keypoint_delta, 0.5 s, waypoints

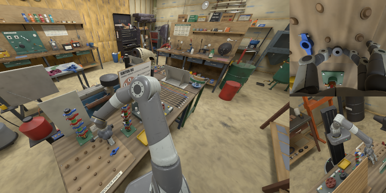R -283 746 405, 0 100 1, -73 0 68, 32, tips 0 -29 175, 30 95 177, 0 26 178, -30 95 176. Camera 769, 0 60 80, 100 0 0

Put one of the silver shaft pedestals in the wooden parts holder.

R504443506541500459457501535t500471500i500527484m500529500r500525485
